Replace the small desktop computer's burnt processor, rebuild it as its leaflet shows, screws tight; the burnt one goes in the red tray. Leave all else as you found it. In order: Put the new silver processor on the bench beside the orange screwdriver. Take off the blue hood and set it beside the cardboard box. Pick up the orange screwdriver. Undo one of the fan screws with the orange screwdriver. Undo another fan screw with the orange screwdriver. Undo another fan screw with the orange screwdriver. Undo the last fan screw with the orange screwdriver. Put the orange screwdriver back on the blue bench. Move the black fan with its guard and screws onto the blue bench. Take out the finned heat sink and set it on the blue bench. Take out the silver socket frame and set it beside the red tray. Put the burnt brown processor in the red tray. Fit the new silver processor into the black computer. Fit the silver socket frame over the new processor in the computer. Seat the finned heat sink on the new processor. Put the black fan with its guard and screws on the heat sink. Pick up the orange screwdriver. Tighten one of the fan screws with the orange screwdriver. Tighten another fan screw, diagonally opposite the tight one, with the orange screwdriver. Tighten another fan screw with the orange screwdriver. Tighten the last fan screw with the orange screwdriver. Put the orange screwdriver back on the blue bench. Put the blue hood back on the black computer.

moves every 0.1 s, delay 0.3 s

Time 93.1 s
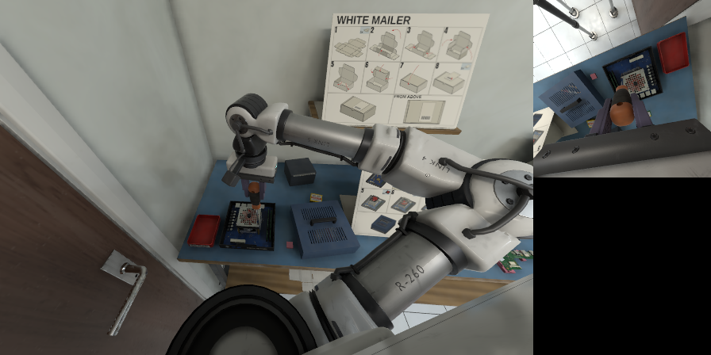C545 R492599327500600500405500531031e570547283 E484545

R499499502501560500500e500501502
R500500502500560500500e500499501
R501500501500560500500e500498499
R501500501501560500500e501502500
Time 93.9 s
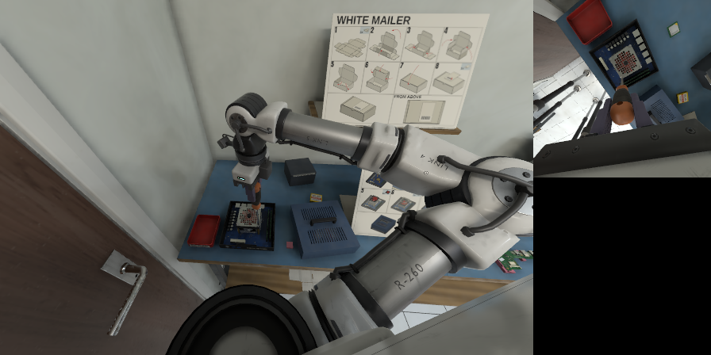C545 R492599328500600500546500589031e569547283 E484545

R501500500500560500500e500498499
R501500499500560500500e501502500
R501500499500560500500e501500498
R502500499501560500500e501500498
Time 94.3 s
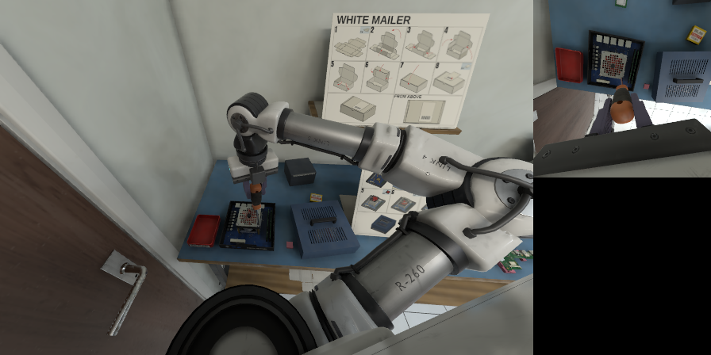C545 R493599328500600500597500523031e570547283 E484545

R501500499501556500500e501500499
R500503499500536500500e501503501
R500507500500510500500
R500506501500478500500
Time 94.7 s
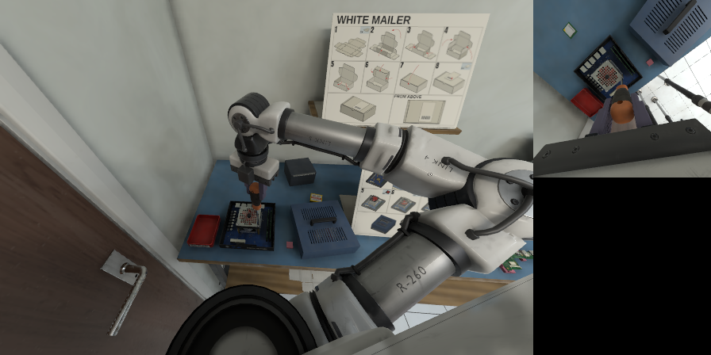C545 R493599328500600500581500441031e570546282 E484545

R500506502499454500500
R499506502499442500500
R499506501499439500500e502521510
R499506500500439500500e500513506
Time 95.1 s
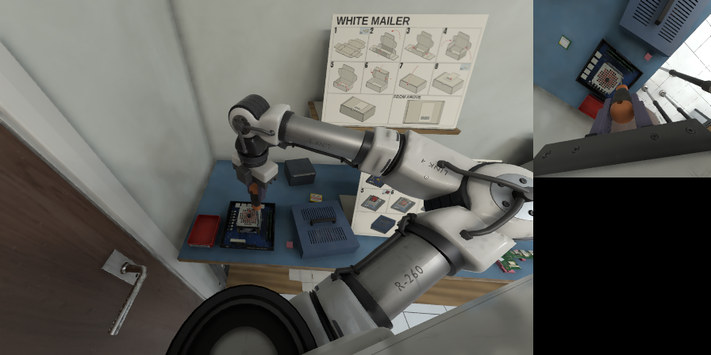C545 R493599328500600500581500441031e570549284 E484545

R499506500500439500500e500503501
R499506500499439500500e500503501
R499506500499438500500e500501500
R499506500499438500500e500501500
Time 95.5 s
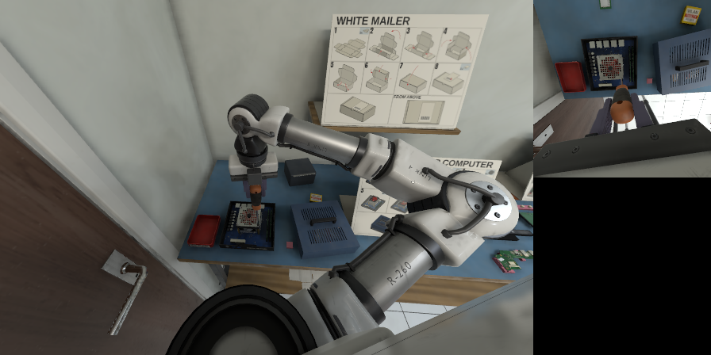C545 R492599329500600500598500522031e571556288 E484545

R499506499499439500500e500502501
R499506499499439499500e501504502
R499506499499439499500e501505502
R500506499499439500500e501502499
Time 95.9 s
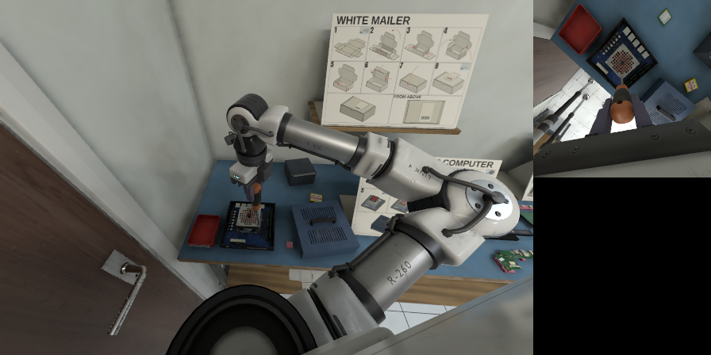C545 R492599328500600500546500589031e571556288 E484545

R501506499499438500500e502504499
R501506499499438500500e502500497
R501506499500439499500e501502499
R501506499500439499500e502503499
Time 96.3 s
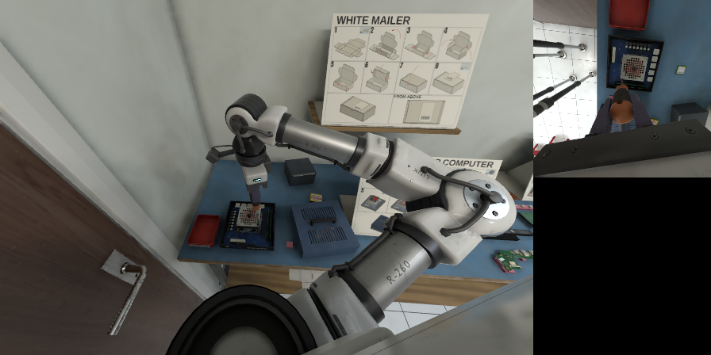C545 R492599328500600500463500593031e570556288 E484545

R502506499499438499500e502501498
R502506500499439500500e502504499
R502506500499439500500e502501497
R502506501499439499500e502506501
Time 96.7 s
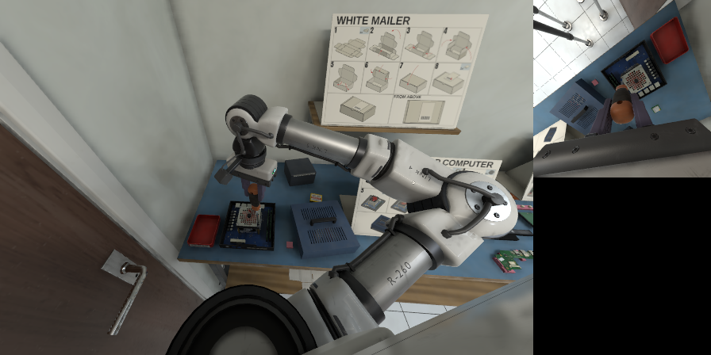C545 R492599327500600500405500531031e571557288 E484545

R502506501500443500500e501517505
R501506501500462500500
R501506501
hold
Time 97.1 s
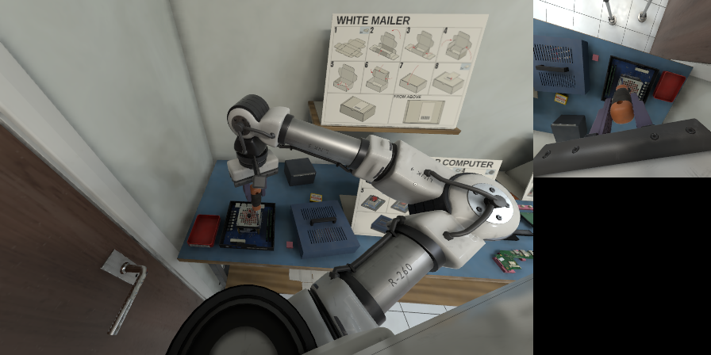C545 R492599327500600500414500449031e571557287 E484545

hold
R500498501500499499500
R500492501500503499500
R499491500500522500500
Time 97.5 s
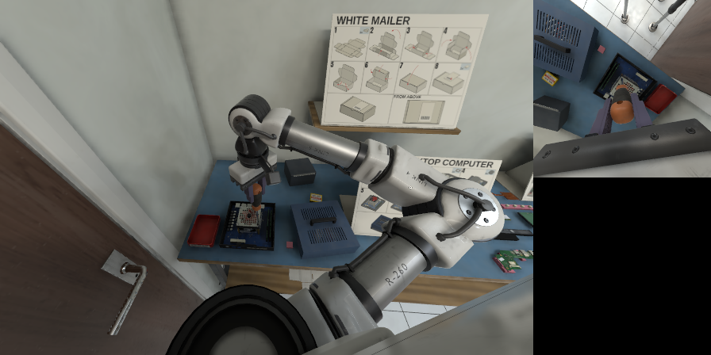C545 R493599327499600500428499431031e572561289 E484545

R499494499501544500500
R499498499501556500500e498469485
R498499500500558500500
R498499501500558500500e497477490
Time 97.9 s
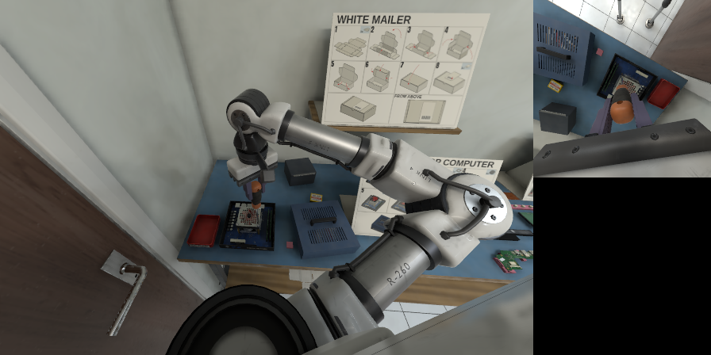C545 R492597327500600500415500447031e571558288 E484545

R499499501501558500500e498487494
R499500501501558500500e500498499
R499500501501558501500e501505502
R499500502501558501500e500500500
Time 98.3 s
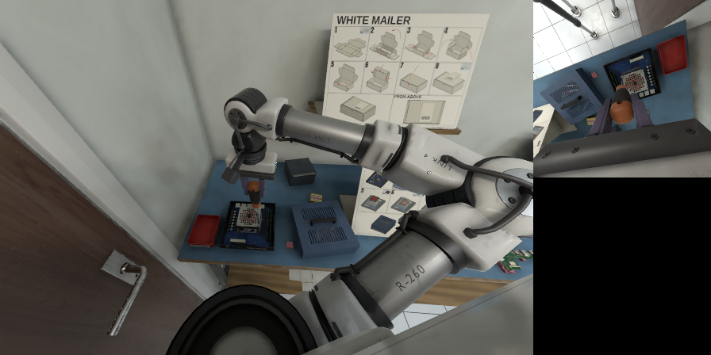C545 R492596327500600500404500528031e570546283 E484545

R500500501500558500500e500500501
R500500501500558500500e499497500
R500500501501558500500e499499500
R501500501501558500500e501504501
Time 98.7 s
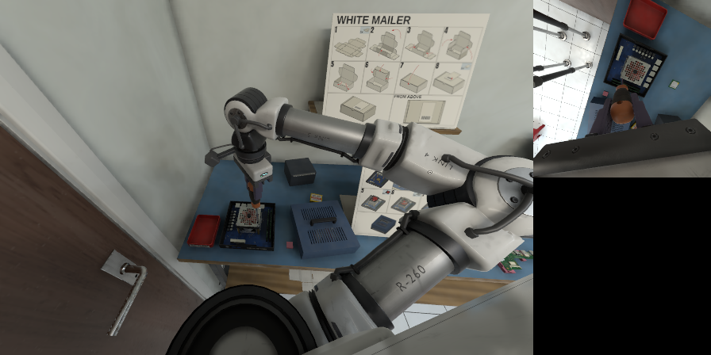C545 R492596327500600500457500590031e569546283 E484545

R501500501501558500500e500501500
R502500501500558500500e500499499
R502500501500558500500e500499499
R501500501501558500500e501501500
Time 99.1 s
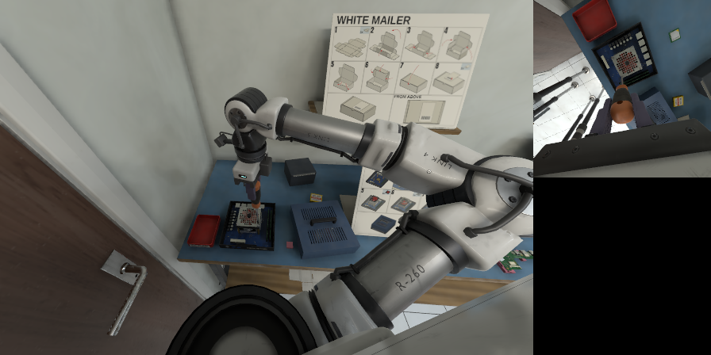C545 R492596328500600500538500593031e569546283 E484545

R501500500501558500500e501502500
R501500499500558500500e501502500
R502500499500558500500e500497497
R502500500500558500500e501499498
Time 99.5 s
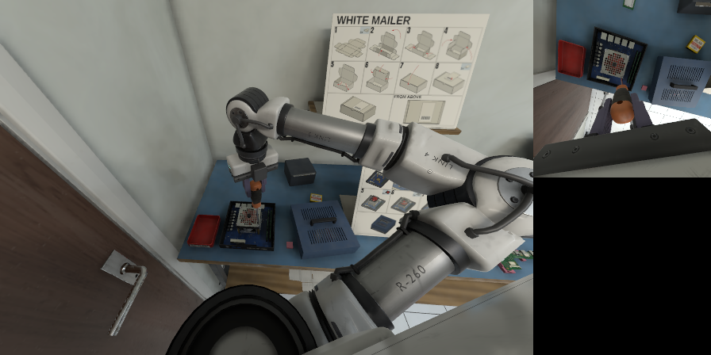C545 R492597328500600500594500533031e569546283 E484545

R501501499501558500500e500498497
R501502499501558500500e500500498
R501503498500558500500e501505501
R500503498500558500500e500497498
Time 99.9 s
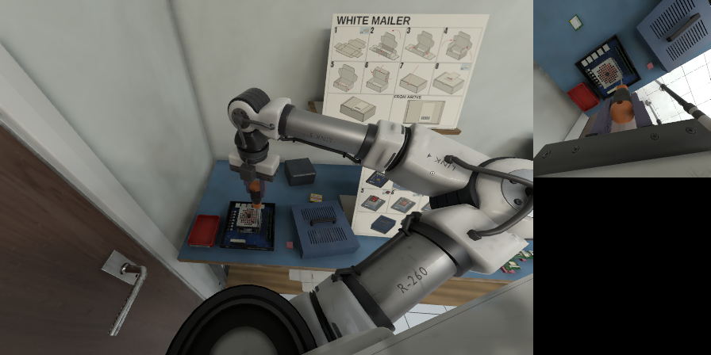C545 R493597328500600500588500452031e570546282 E484545

R500503499500555500500e498491496
R500501499500535500500
R500500499500514500500e500500499
hold
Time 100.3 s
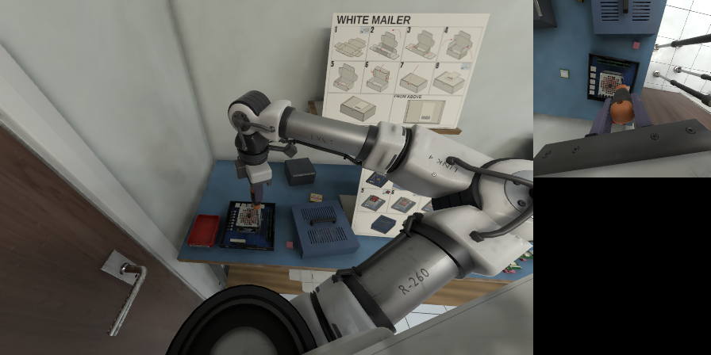C545 R493598327500600500524500403031e570546281 E484545

hold
hold
hold
R499501500
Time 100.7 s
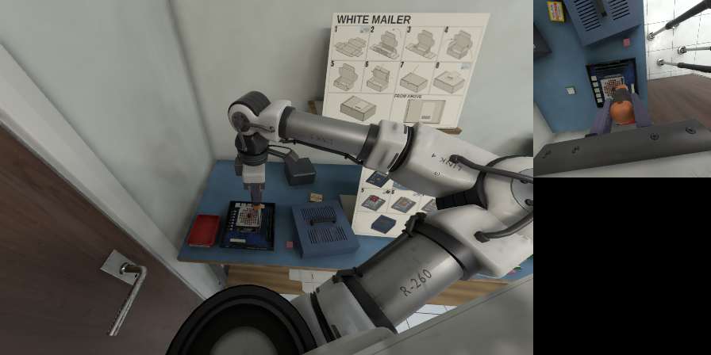C545 R493598327500600500502500400031e570544280 E484545

R498502501
R499503500
R500503500
R500504500
R500504500
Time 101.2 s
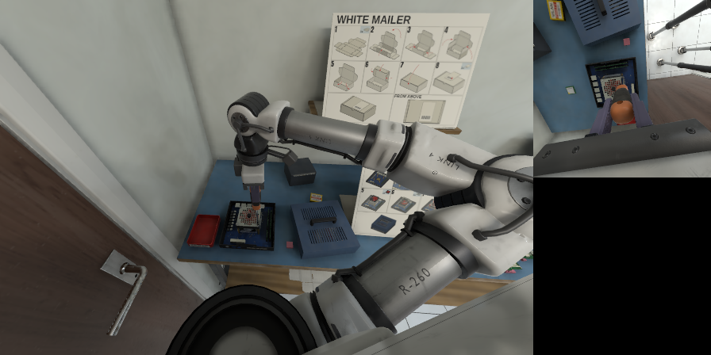C545 R493598327500600500502500400031e569544281 E484545

hold
R500505500
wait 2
R499501500
R499498500
R498498500
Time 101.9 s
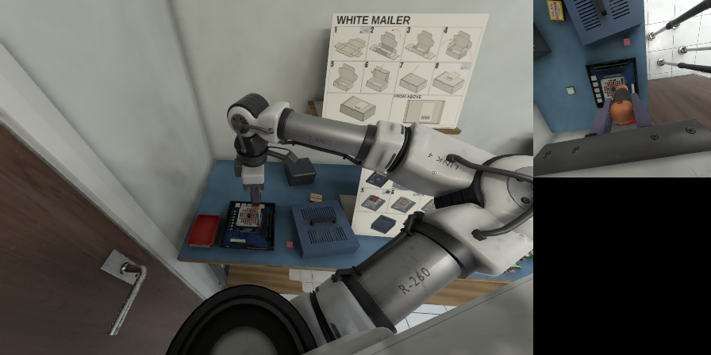C545 R493599327500600500502500400031e569544281 E484545

R498499500
R499501500
R499503500
R499505500
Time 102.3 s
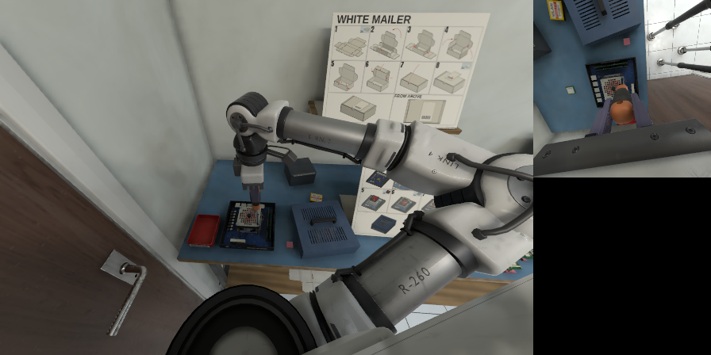C545 R493598327500600500502500400031e569543281 E484545

R499505500
hold
hold
hold
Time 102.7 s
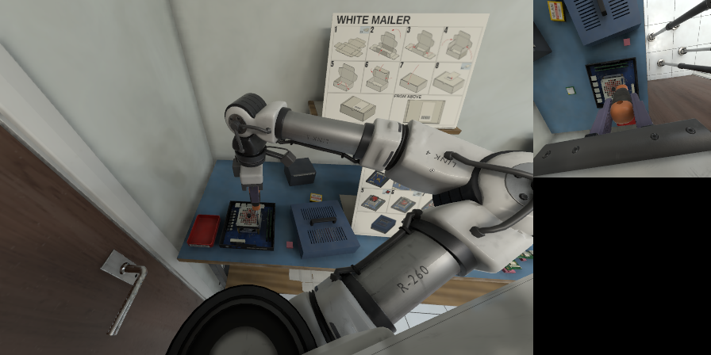C545 R492599327501600500502500400031e569543282 E484545

R499501500
R500498500
R502498500
R503499500
R503501500
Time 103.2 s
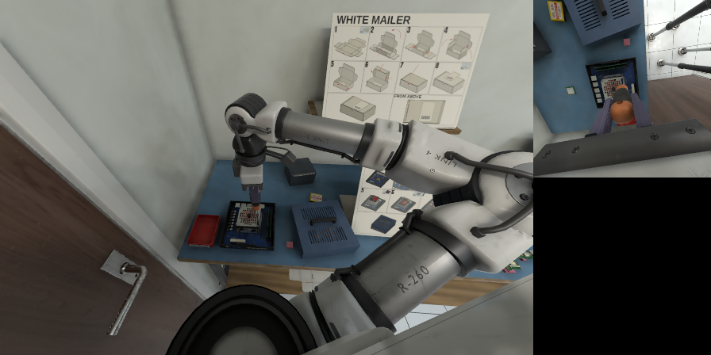C545 R492599327501600500502500400031e569543281 E484545

R501503500
R501504500
R501504500
hold
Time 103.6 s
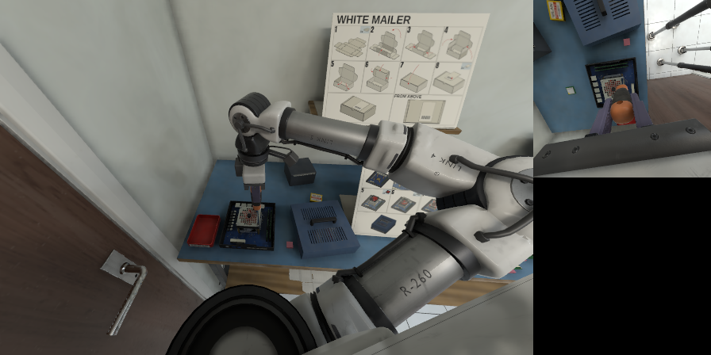C545 R493598327499600500502500400031e570544280 E484545

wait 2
R500501500
R500498500
R499498499
R498499498
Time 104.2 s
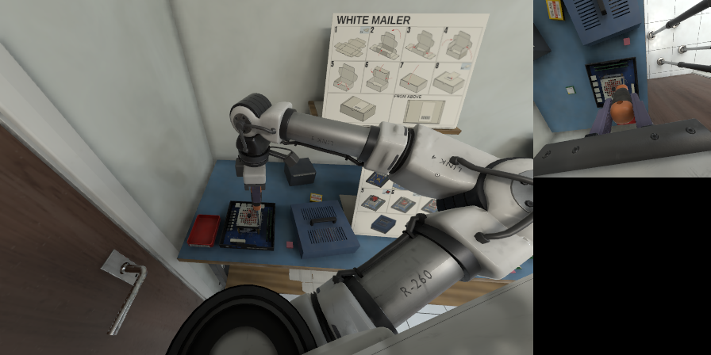C545 R493599327499600500502500400031e570544280 E484545

R498501498
R499503499
R500504499
R500505499
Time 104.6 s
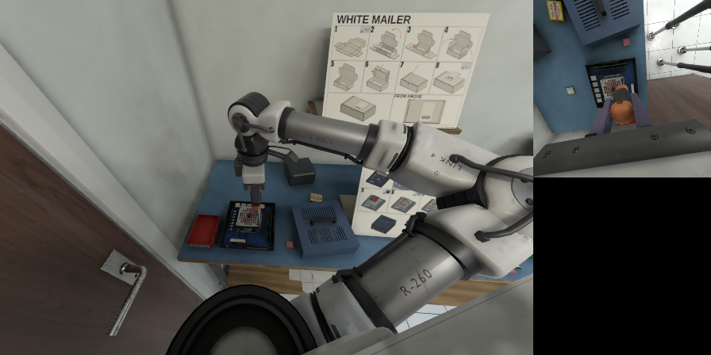C545 R493598327500600500502500400031e570543280 E484545

hold
hold
hold
R500501500
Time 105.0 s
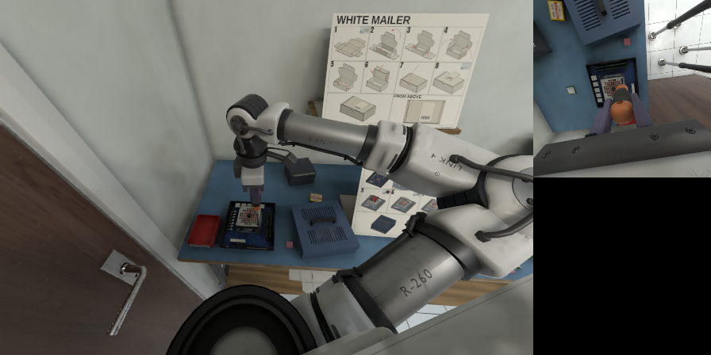C545 R493599327500600501502501400031e569543280 E484545

R500498500
R500498502
R500499503
R500501503
R500503502
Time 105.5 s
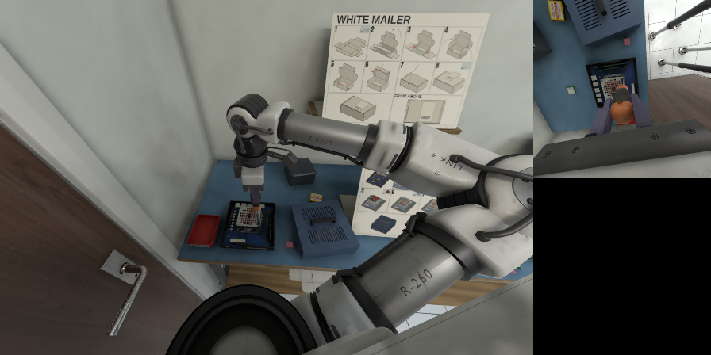C545 R493598327500600500502500400031e569543280 E484545

R500504501
R500504501
R500505501
hold
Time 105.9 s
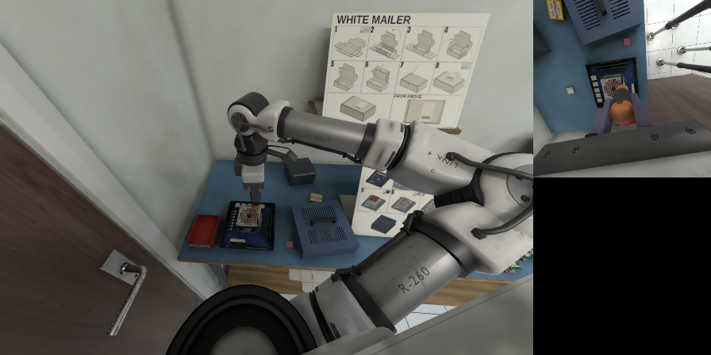C545 R493599328500600499502499400031e569543281 E484545

hold
R500501501
R499498500
R499498498
R498499496
R499501496
R499503499
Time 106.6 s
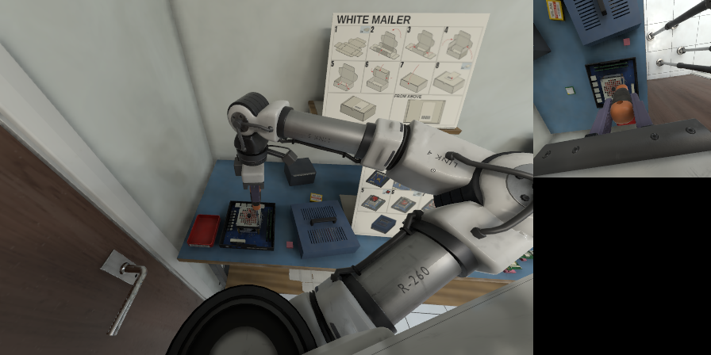C545 R493598328500600499502499400031e569543281 E484545

R499505500e503505502
R499506499e502506503
hold
hold
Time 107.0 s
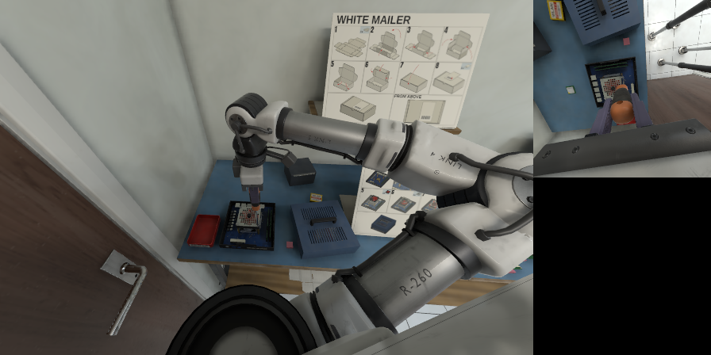C545 R492598327501600501502501400031e569543280 E484545

hold
R500501500
R499498500
R499498502
R499499504
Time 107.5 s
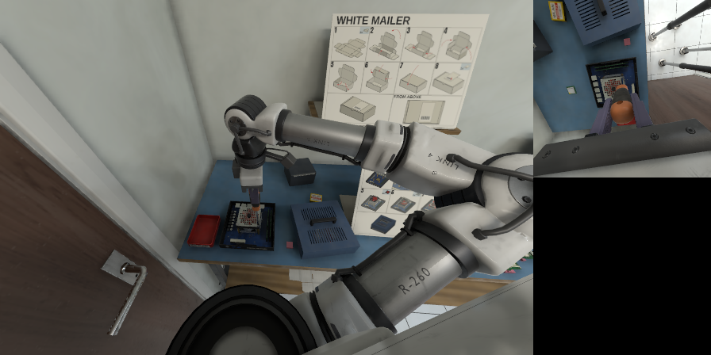C545 R492599327501600501502501400031e569543281 E484545

R500502504
R500503502
R499504501
R499505501
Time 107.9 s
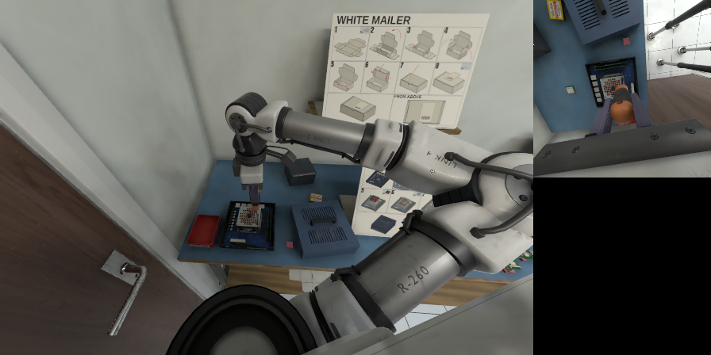C545 R492598327500600499502499400031e569544282 E484545

hold
hold
hold
R500501501
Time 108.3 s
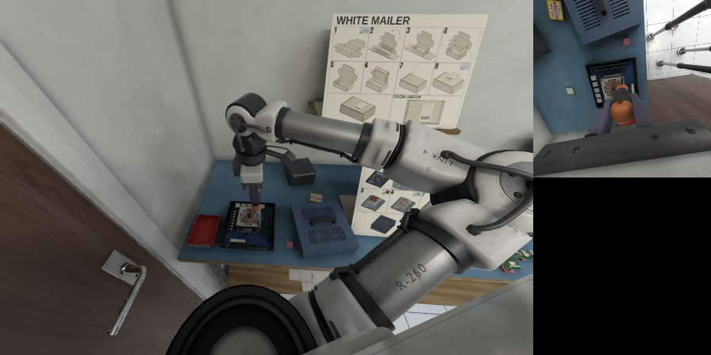C545 R492599328501600499502499400031e569544282 E484545

R500498500
R502498498
R504499496
R503501496
R501503498
R500505500
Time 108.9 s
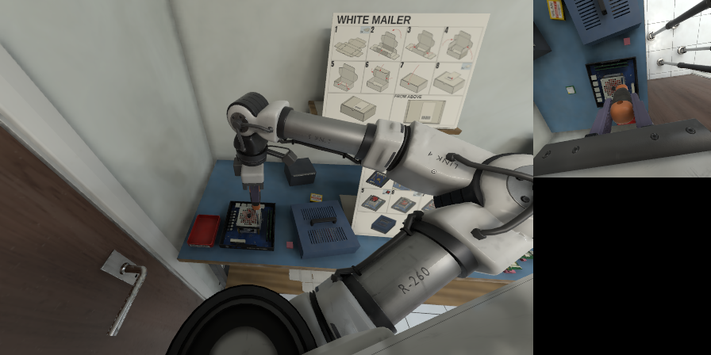C545 R493598327500600500502500400031e569544281 E484545

R501506500
hold
hold
hold
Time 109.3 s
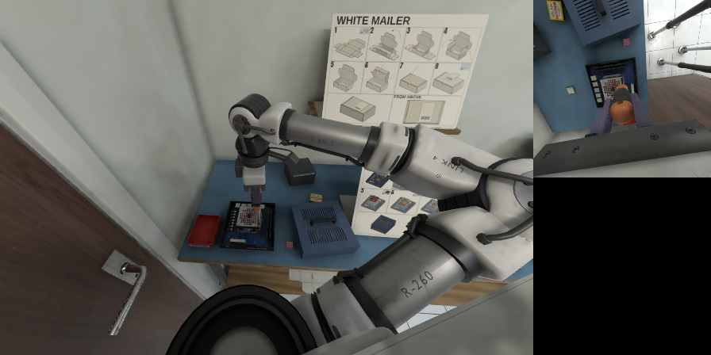C545 R493599327500600500502500400031e570544280 E484545

hold
R501501499
R501498500
R501498502
R500499504
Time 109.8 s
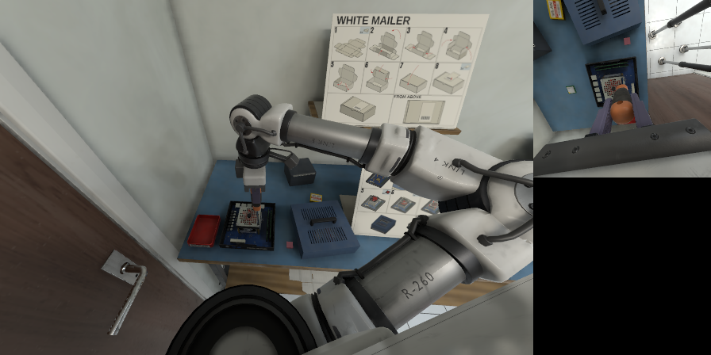C545 R493599327499600501502501400031e570545280 E484545

R500502504
R500503502
R501505501
R501505501
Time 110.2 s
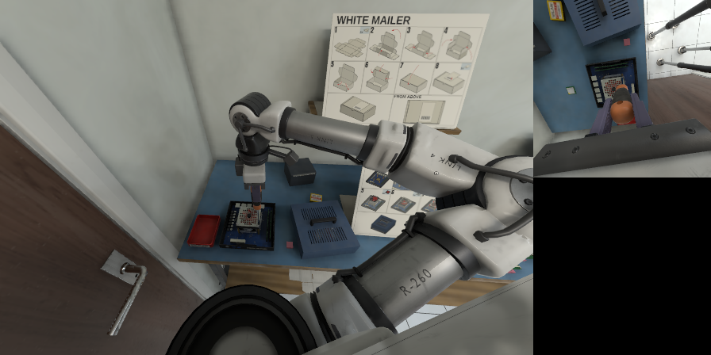C545 R493598328500600500502500400031e570544280 E484545

R501505501
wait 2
R501501501
R500498501
R497498500
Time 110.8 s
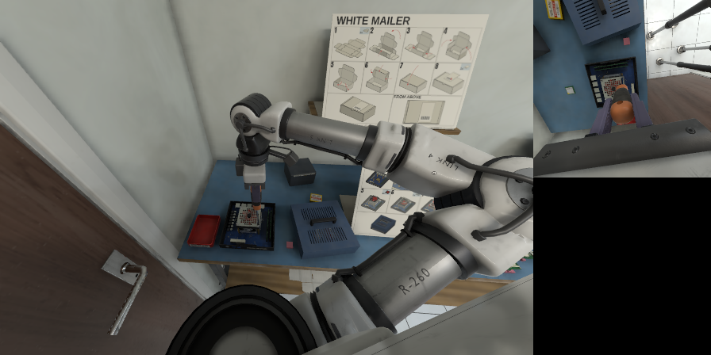C545 R493599328499600499502499400031e570544281 E484545

R494499498
R495501498
R498503499
R499505500
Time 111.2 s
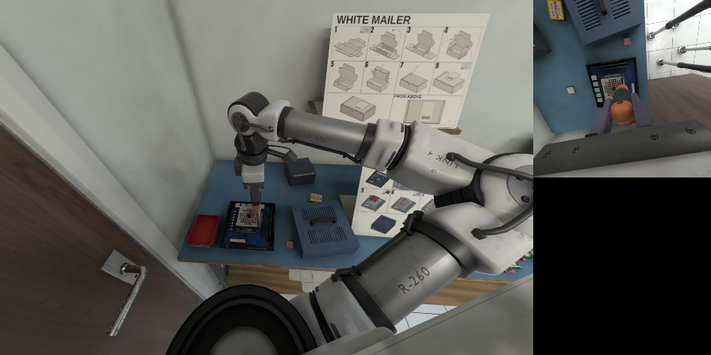C545 R492598328500600500502500400031e569543281 E484545

R499505500
hold
hold
hold
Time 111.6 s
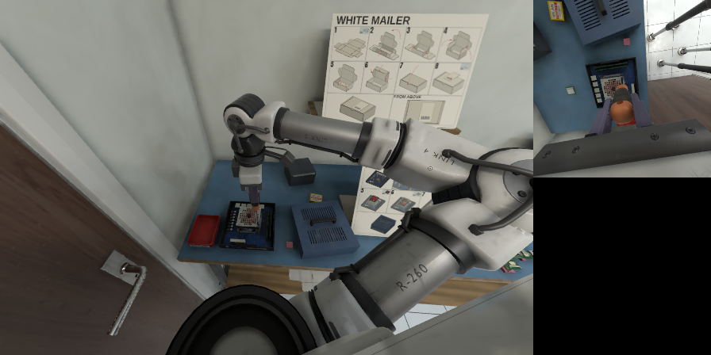C545 R492599328502600500502500400031e568542282 E484545

R499501500
R500498500
R504498500
R507499500e507507494
R507501500e505507497
R503503500
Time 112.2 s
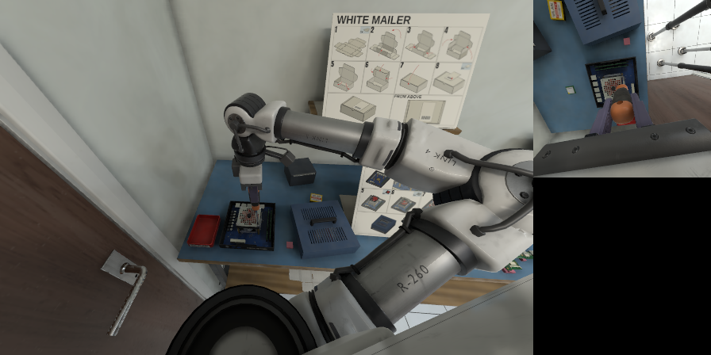C545 R492598327501600500502500400031e568542281 E484545

R501505500
R501506500
hold
hold
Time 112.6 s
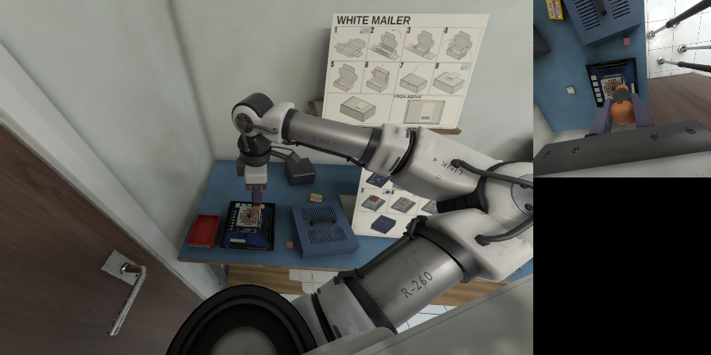C545 R494599327498600500502500400031e571545280 E484545

hold
R502499500
R502493500500501498500
R501493500500506498500
R499496500500511499500
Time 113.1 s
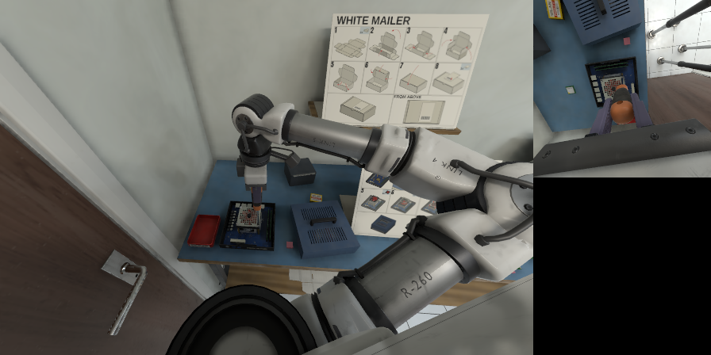C545 R494599327498600500502500400031e571546280 E484545

R493499500500509500500e497502508
R488499501e497511517
R489500501e497510515
Re498503506
